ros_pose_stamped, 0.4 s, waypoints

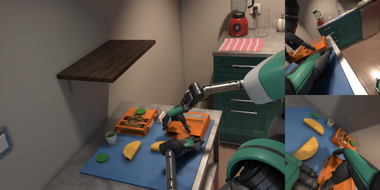R 574 -116 58, -4 -1 -100, 96 29 -4, 96, tips 15 -12 123, 24 108 123, 7 106 126, -10 40 66, -22 39 60. L 445 -62 -21, -16 -27 -95, -35 92 -20, 31, tips 56 -104 74, 27 -144 97, 5 -155 99, -17 -147 94, -40 -124 84. Base. Camera -112 759 827, 63 -63 -46, -74 -66 -12
right_pose: {position: {x: 0.5739, y: -0.1158, z: 0.0583}, orientation: {x: -0.596, y: -0.803, z: 0.015, w: 0.011}}
right_gripper: {position: 0.0960}
right_thumb: {thumb_x: 0.0147, thumb_y: -0.0121, thumb_z: 0.1230}
right_index: {index_x: 0.0242, index_y: 0.1084, index_z: 0.1233}
right_middle: {middle_x: 0.0066, middle_y: 0.1062, middle_z: 0.1255}
right_ring: {ring_x: -0.0100, ring_y: 0.0399, ring_z: 0.0656}
right_little: {little_x: -0.0217, little_y: 0.0394, little_z: 0.0597}
left_pose: {position: {x: 0.4447, y: -0.0616, z: -0.0208}, orientation: {x: 0.165, y: -0.974, z: 0.119, w: 0.101}}
left_gripper: {position: 0.0310}
left_thumb: {thumb_x: 0.0556, thumb_y: -0.1036, thumb_z: 0.0740}
left_index: {index_x: 0.0268, index_y: -0.1438, index_z: 0.0970}
left_middle: {middle_x: 0.0047, middle_y: -0.1553, middle_z: 0.0992}
left_ring: {ring_x: -0.0165, ring_y: -0.1468, ring_z: 0.0939}
left_little: {little_x: -0.0396, little_y: -0.1236, little_z: 0.0838}
base: {forward: 0.0000, left: 0.0000, turn_left: 0.000}

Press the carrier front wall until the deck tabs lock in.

right_pose: {position: {x: 0.5643, y: -0.1190, z: 0.0532}, orientation: {x: -0.596, y: -0.803, z: 0.017, w: 0.013}}
right_gripper: {position: 0.0923}
right_thumb: {thumb_x: 0.0147, thumb_y: -0.0121, thumb_z: 0.1234}
right_index: {index_x: 0.0232, index_y: 0.1038, index_z: 0.1253}
right_middle: {middle_x: 0.0068, middle_y: 0.1060, middle_z: 0.1256}
right_ring: {ring_x: -0.0099, ring_y: 0.0400, ring_z: 0.0648}
right_little: {little_x: -0.0207, little_y: 0.0386, little_z: 0.0599}
left_pose: {position: {x: 0.4469, y: -0.0567, z: -0.0356}, orientation: {x: 0.167, y: -0.974, z: 0.087, w: 0.124}}
left_gripper: {position: 0.0288}
left_index: {index_x: 0.0269, index_y: -0.1438, index_z: 0.0971}
left_middle: {middle_x: 0.0038, middle_y: -0.1505, middle_z: 0.1052}
left_ring: {ring_x: -0.0235, ring_y: -0.1287, ring_z: 0.1105}
left_little: {little_x: -0.0405, little_y: -0.1229, little_z: 0.0848}
base: {forward: 0.0000, left: -0.0002, turn_left: 0.000}
